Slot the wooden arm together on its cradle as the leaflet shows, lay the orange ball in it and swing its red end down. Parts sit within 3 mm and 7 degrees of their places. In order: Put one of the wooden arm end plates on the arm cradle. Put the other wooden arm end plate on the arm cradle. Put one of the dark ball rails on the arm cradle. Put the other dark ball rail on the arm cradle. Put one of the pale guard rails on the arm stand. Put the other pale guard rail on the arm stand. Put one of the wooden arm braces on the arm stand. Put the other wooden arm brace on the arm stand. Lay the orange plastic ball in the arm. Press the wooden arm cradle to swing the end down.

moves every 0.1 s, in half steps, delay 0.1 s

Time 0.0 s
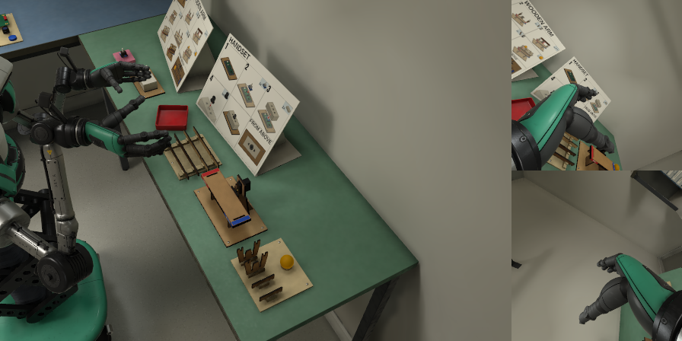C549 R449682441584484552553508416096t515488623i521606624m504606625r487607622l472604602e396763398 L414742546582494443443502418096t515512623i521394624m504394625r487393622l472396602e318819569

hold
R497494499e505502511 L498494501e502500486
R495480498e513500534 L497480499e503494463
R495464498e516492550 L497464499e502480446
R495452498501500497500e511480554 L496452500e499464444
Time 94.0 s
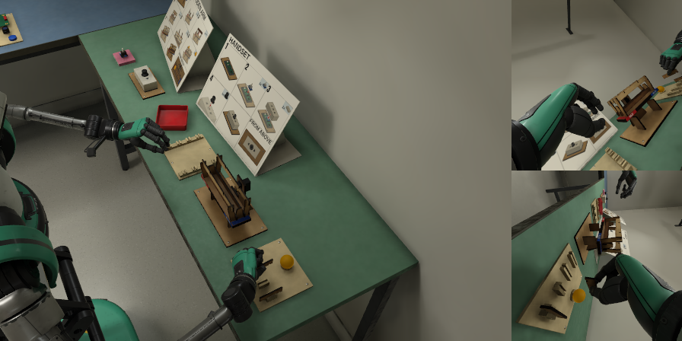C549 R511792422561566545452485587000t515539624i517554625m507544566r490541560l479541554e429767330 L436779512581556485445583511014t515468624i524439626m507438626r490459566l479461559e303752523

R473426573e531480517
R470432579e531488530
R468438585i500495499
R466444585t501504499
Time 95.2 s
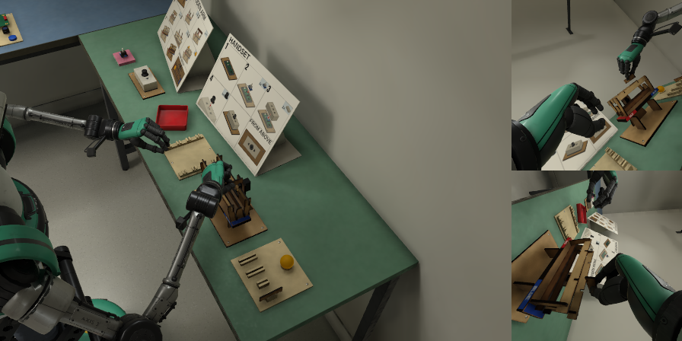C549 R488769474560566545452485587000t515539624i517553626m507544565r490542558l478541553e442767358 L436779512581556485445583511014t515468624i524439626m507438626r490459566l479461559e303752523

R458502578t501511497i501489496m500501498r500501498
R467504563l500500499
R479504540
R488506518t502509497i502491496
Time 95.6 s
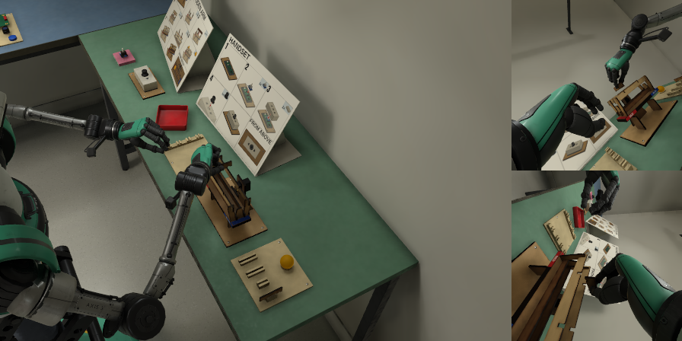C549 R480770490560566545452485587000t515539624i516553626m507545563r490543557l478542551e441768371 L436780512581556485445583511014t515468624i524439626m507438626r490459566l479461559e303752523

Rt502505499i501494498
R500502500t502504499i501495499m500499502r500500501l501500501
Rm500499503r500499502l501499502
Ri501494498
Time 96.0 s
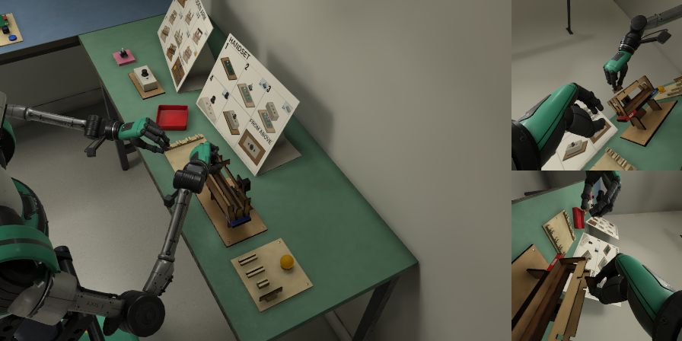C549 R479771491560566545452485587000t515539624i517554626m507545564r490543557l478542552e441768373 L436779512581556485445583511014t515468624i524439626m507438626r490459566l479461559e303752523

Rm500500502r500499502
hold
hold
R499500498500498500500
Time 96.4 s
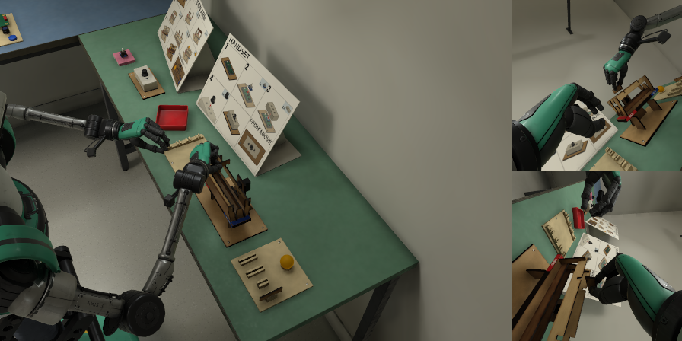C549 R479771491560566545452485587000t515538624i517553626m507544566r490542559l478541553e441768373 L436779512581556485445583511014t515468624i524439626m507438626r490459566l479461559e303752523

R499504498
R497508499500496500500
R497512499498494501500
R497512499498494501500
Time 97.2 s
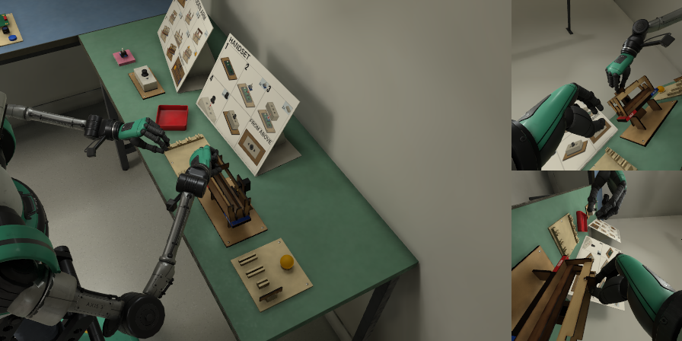C549 R478774491558566547449485585000t515538624i517553626m507544566r490542559l478541553e441769372 L436779512581556485445583511014t515468624i524439626m507438626r490459566l479461559e303752523

R500506500
hold
Rl500500501
R499502498t502507498i501493498
Rt502508497i501492497m500500499r500501499l500500499
Rt502509497i501491497m500500498r500501498l500501498
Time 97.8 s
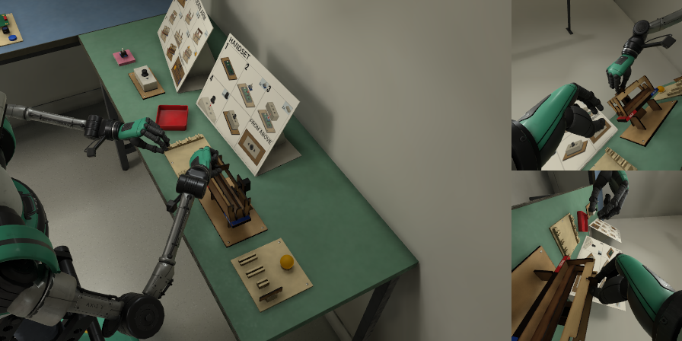C549 R478775491558566547449485585000t515538624i517553626m507544566r490542559l478540554e441769372 L436779512581556485445583511014t515468624i524439626m507438626r490459566l479461559e303752523

Rt502510497i502490496m500500497
Rt502508497i502491496r500501498
Rt502505499i501495498
Rt502506498i501493498m500500501
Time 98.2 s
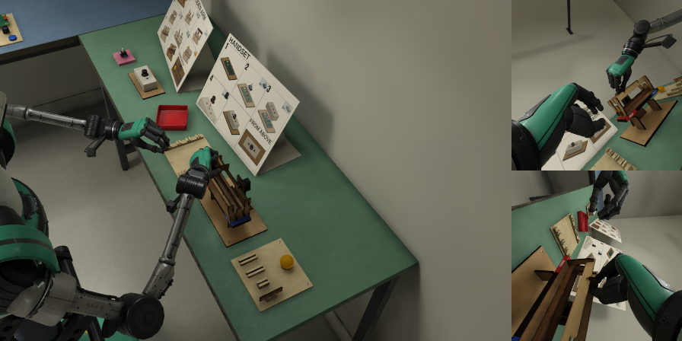C549 R478776491558566547449485585000t515539624i517553626m507544564r490543557l478541552e441769372 L436779512581556485445583511014t515468624i524439626m507438626r490459566l479461559e303752523

R500496500t502505499i501494498m500500501
R500492500t502504499i501494498m500500502r500499501l501500501
R500486500501500497500r500499502l501499501
R498484501503500497500i500495498m500500502l501499502
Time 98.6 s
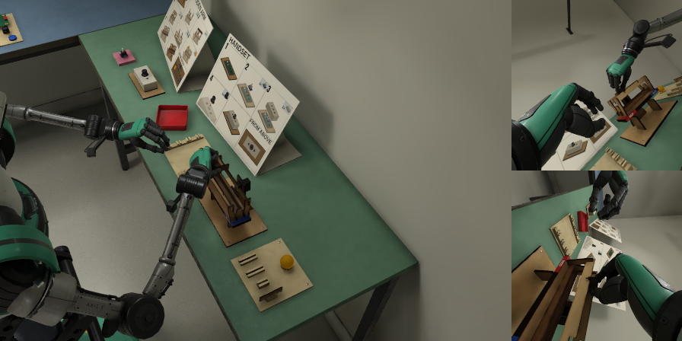C549 R478775491558567547449485585000t515538624i517553626m507544564r490543557l478541552e441769372 L436779512581556485445583511014t515468624i524439626m507438626r490459566l479461559e303752523

R497488499506500493500
R497492499508502488500
R497498499509504485500
R496502500509504485500
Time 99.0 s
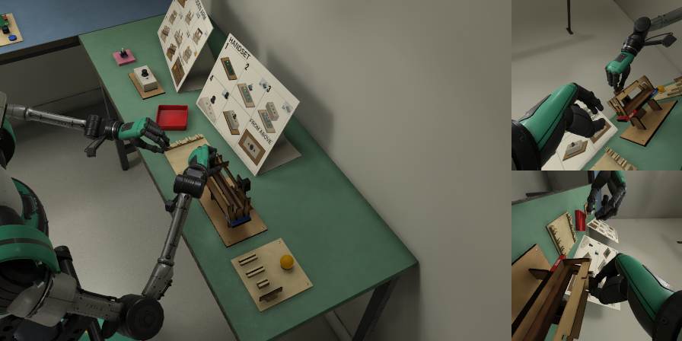C549 R478773491562562549448485584000t515538624i516553625m507544566r490542559l479540554e440770371 L436779512581556485445583511014t515468624i524439626m507438626r490459566l479461559e303752523

R496504500508502488500
R497502499507500490500
hold
hold
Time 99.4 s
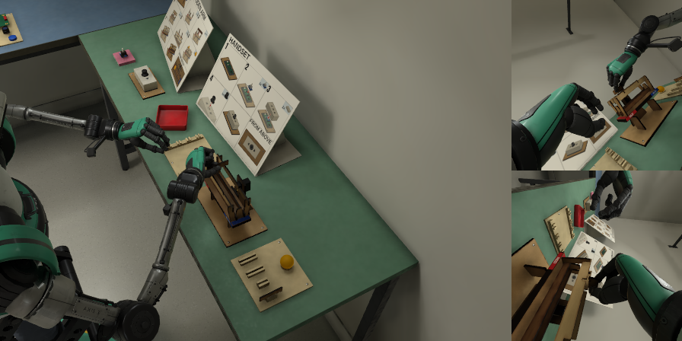C549 R478773491568553551448485584000t515538624i516553625m507544566r490542559l479540554e438772369 L436779512581556485445583511014t515468624i524439626m507438626r490459566l479461559e303752523

hold
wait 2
R500498500497502499500
R500500500
R501500502496502495500
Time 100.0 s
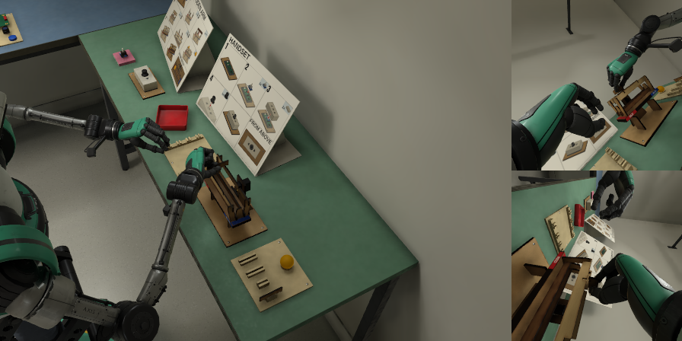C549 R478773491568553550449486585000t515538624i516553625m507544566r490542559l479540554e438772369 L436779512581556485445583511014t515468624i524439626m507438626r490459566l479461559e303752523

R503502501493502494500t500505498r500499501
R501502502493502494500
R500504500494504496500
R500506500495502498500
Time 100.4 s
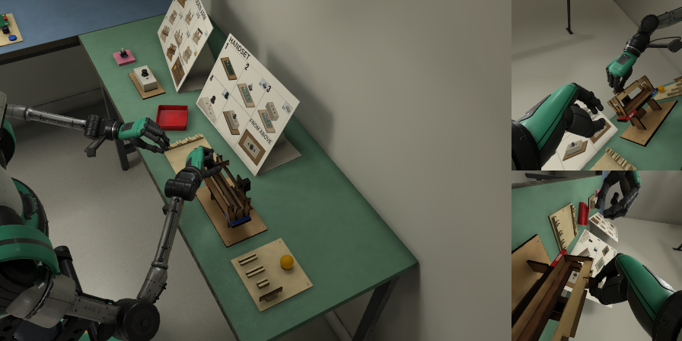C549 R478773491571552547450491586000t515538624i516553625m507544566r490541560l479540554e438772370 L436779512581556485445583511014t515468624i524439626m507438626r490459566l479461559e303752523

R500508500
R500512500497500499500
R498514501
R498510501
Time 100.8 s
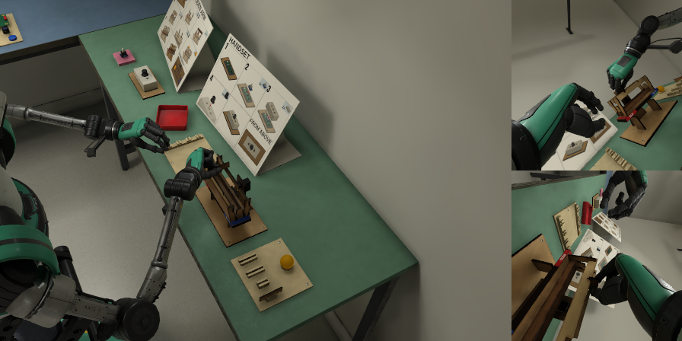C549 R478775491572553545450494587000t515538624i516553625m507544566r490541560l479540554e438772371 L436779512581556485445583511014t515468624i524439626m507438626r490459566l479461559e303752523

R499506498
hold
R500500500
hold
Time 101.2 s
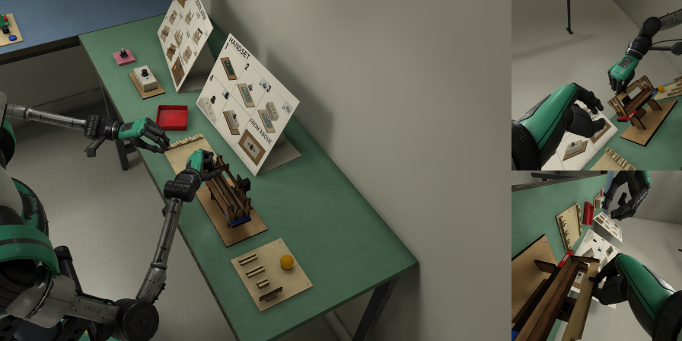C549 R478777491572553545450494587000t515538624i516553625m507544566r490541560l479540554e437773370 L436779512581556485445583511014t515468624i524439626m507438626r490459566l479461559e303752523

hold
hold
Rt500502499i500498499
Rt499500500i500499500
Rt500499500i500501500
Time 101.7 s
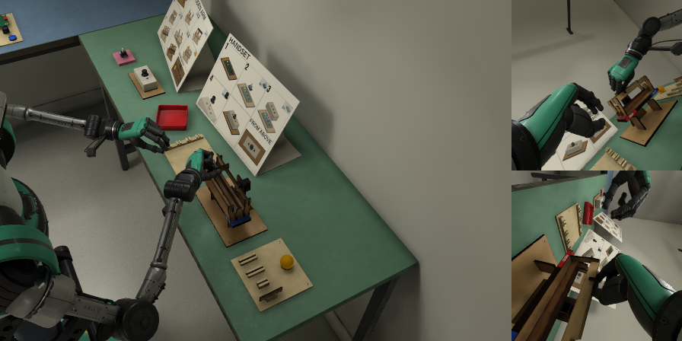C549 R478777491572553545450494587000t515538624i516554625m507544566r490541560l479540554e437773371 L436779512581556485445583511014t515468624i524439626m507438626r490459566l479461559e303752523

Rt500498500i500502500
Rt501498500i500502500
Rt500497500i499503500
Rt500495500i499507500m500500502r500500502l500500502
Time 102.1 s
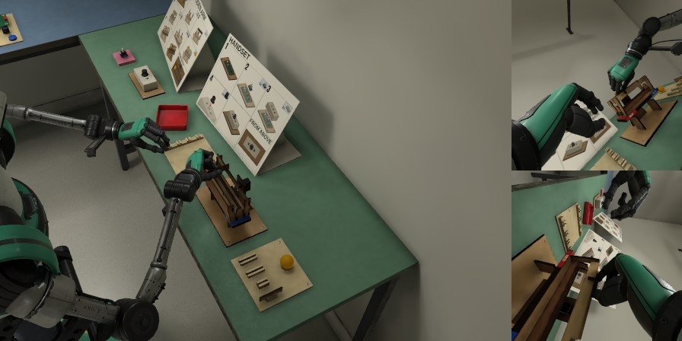C549 R478777491572553545450494587000t515536624i516556626m507544566r490541560l479540554e437773371 L436779512581556485445583511014t515468624i524439626m507438626r490459566l479461559e303752523

Ri499507500
Rm500500502
Rm500500502r500500502l500500502
R499496498
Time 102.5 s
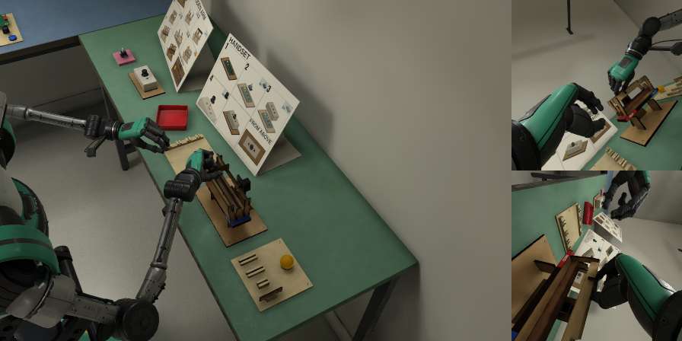C549 R478777491572553545450494587007t514531624i515562626m507545569r490541562l478540556e437773371 L436779512581556485445583511014t515468624i524439626m507438626r490459566l479461559e303752523

R497490497m499500502r500500502
R494482492m499500502r500500502l500500502
R492472482m500500502
R498470461m500500502r500500502
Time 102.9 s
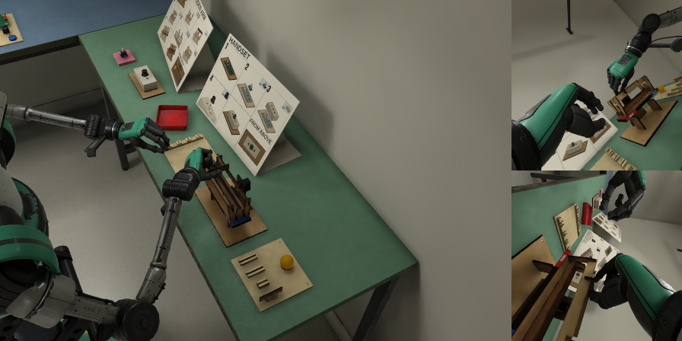C549 R477774490572553545450494587008t515531624i515563626m506544571r490541564l478540558e437773370 L436779512581556485445583511014t515468624i524439626m507438626r490459566l479461559e303752523

R508472439501500502500m500500502r500499501l500499501e504496450
R521482420500500504500r500499501
R534492408501500506500
R543498404500500509500m500499501l501500500
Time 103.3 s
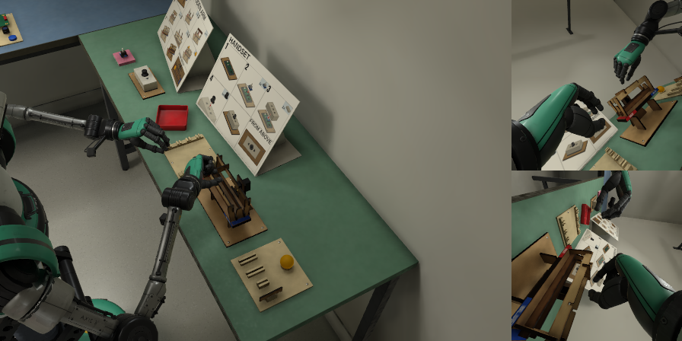C549 R479769477571554545450493586008t515531624i515563626m506544573r490540566l478539559e438771360 L436779512581556485445583511014t515468624i524439626m507438626r490459566l479461559e303752523

R546504403500500511500
R546504403500500511500
R546504403500500509500
R546504403500500509500e488468429
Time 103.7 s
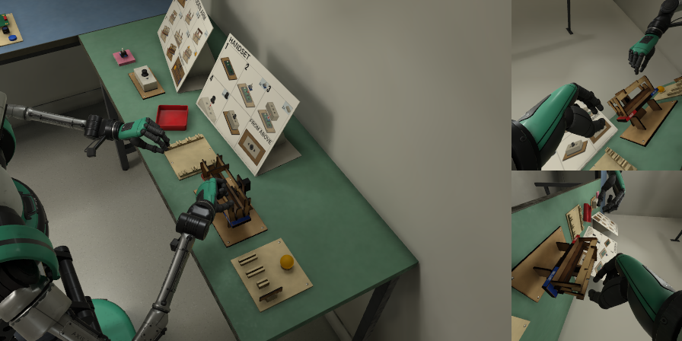C549 R489770456567559546451489586007t515531624i515563626m506543574r490540566l479540559e439765342 L436779512581556485445583511014t515468624i524439626m507438626r490459566l479461559e303752523

R546504403500500509500
R547506404500500511500
R547506404500500511500
R543516409500500509500
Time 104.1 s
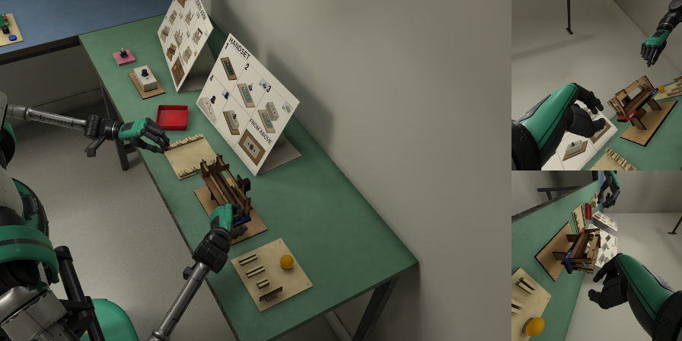C549 R498771436563563546452485586007t515531624i515563626m506543574r490540566l479540559e436758328 L436779512581556485445583511014t515468624i524439626m507438626r490459566l479461559e303752523

R538528418498500505500
R532546429497500503500
R526562440499500503500
R521572445
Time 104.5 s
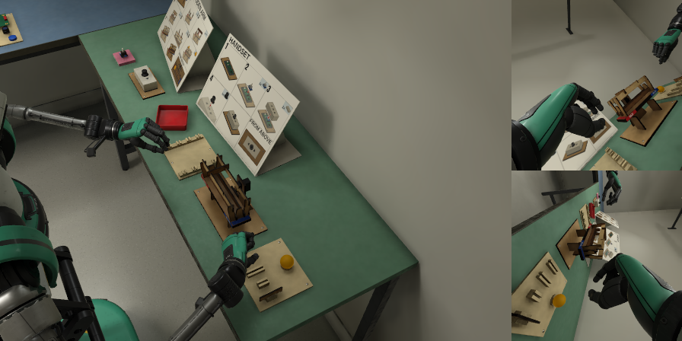C549 R505778420560565546452484586007t515531624i515563626m506543574r490540566l479540559e431756320 L436779512581556485445583511014t515468624i524439626m507438626r490459566l479461559e303752523

R520576447
R518574448
R519570450
R516558458
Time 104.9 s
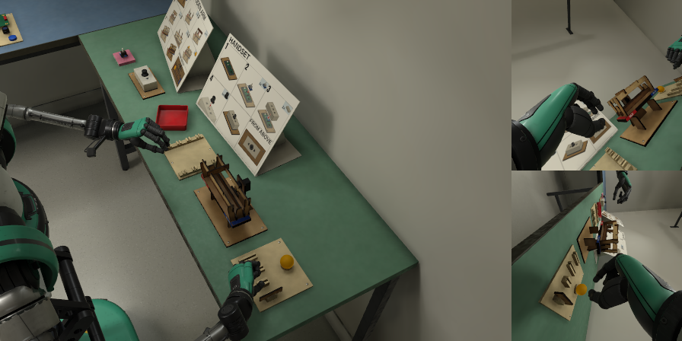C549 R509794409560565546452483586007t515531624i515563626m506543574r490540566l479540559e426761320 L436779512581556485445583511014t515468624i524439626m507438626r490459566l479461559e303752523

R511540471
R506522484
R502510495
hold
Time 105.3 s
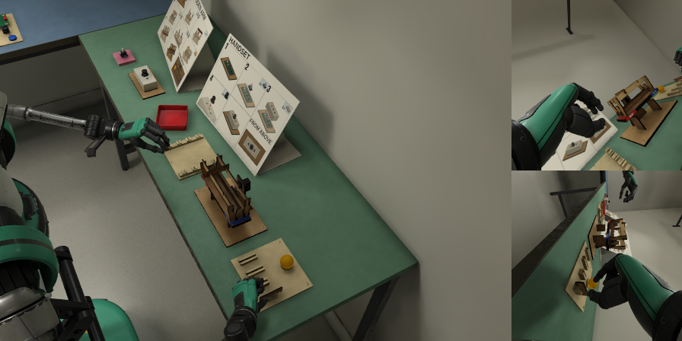C549 R512801404560566546452483586007t515531624i515563626m506543574r490540566l479540559e425764321 L436779512581556485445583511014t515468624i524439626m507438626r490459566l479461559e303752523

hold
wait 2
R503504503
R510510507
R516518512
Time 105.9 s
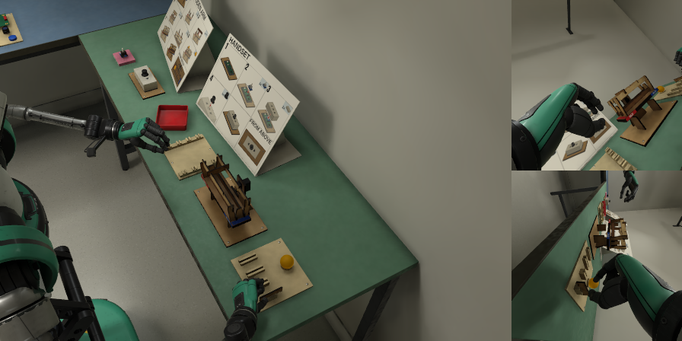C549 R512802404560566546452484586007t515531624i515563626m506543574r490540566l479540559e425764322 L436779512581556485445583511014t515468624i524439626m507438626r490459566l479461559e303752523

R524524515497502499500
R523526516
R519522513
R513516510
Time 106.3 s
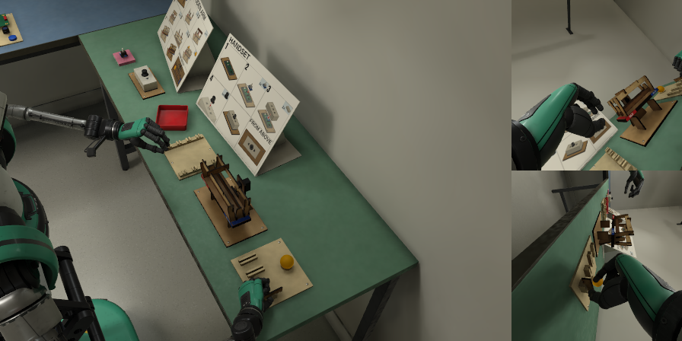C549 R516807407560566545452485587007t515531624i515563626m506543574r490540566l479540559e428767327 L436779512581556485445583511014t515468624i524439626m507438626r490459566l479461559e303752523

R507508506
R503502503
hold
hold
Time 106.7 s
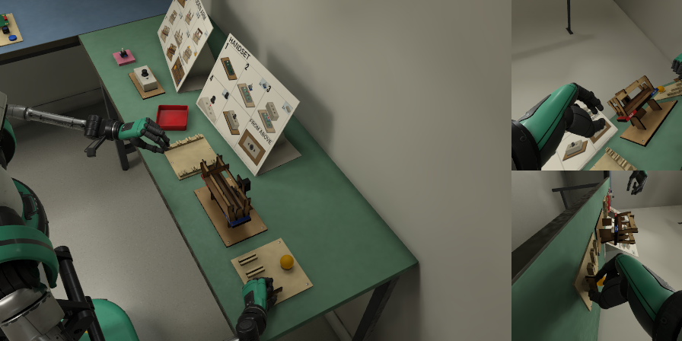C549 R518809408560566545452485587007t515531624i515563626m506543574r490540566l479540559e429768330 L436779512581556485445583511014t515468624i524439626m507438626r490459566l479461559e303752523

hold
Rt501504501i501494500
hold
Rt500504500i500494500
Rt500506500i500494500
Rt500501500i501494500
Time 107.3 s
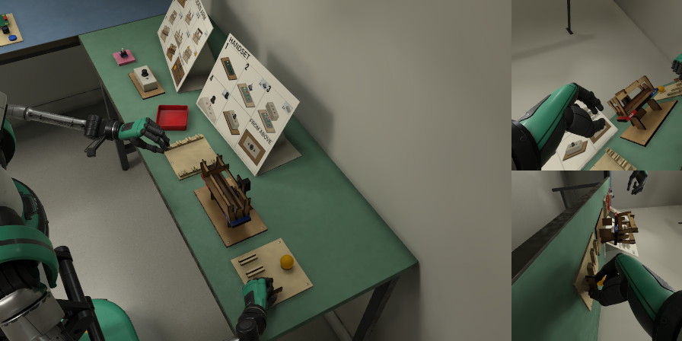C549 R518809408561566545453485587001t515534625i516558626m506543574r490540566l479540559e429768330 L436779512581556485445583511014t515468624i524439626m507438626r490459566l479461559e303752523

Rt501502499
Rt501506498i501493498m500500499r500500499
Rt501507498i501494497m500500497r500500497l500500497
Rt501507499i501494498
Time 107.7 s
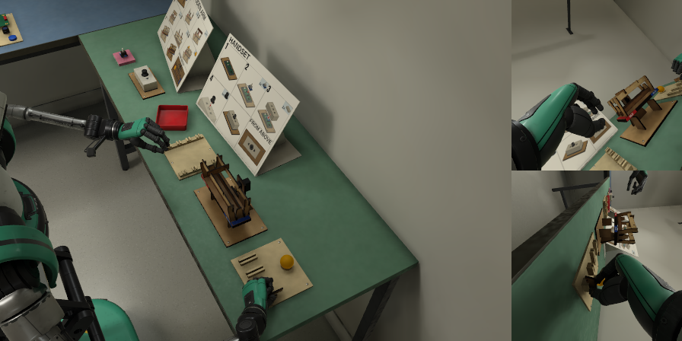C549 R518809408561566545453485587000t515537624i517554626m506543574r490540566l479540559e429768330 L436779512581556485445583511014t515468624i524439626m507438626r490459566l479461559e303752523

Ri501494498m500500497r500500497
Rt501505499m500500497r500500497l500500498
R500498500t501504499m500500497l500501498
R500494500
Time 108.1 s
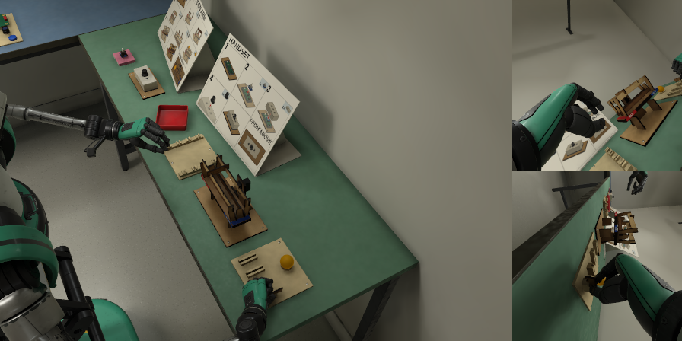C549 R518809408561566545453485587000t515539624i516554626m506543570r490540562l479540556e429768330 L436779512581556485445583511014t515468624i524439626m507438626r490459566l479461559e303752523

R501480502m500501498r499501499e503488492
R498462505e504482485
R494440511e506476480
R489422520e508472479
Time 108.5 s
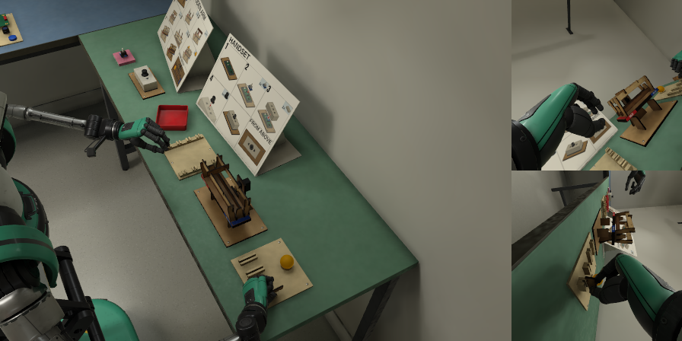C549 R518805409561566545453485587000t515539624i516554626m506544567r490541560l478541555e430766329 L436779512581556485445583511014t515468624i524439626m507438626r490459566l479461559e303752523

R484414533e510472483
R476420550e514476492
R470432566e516482502
R467440578e521488513
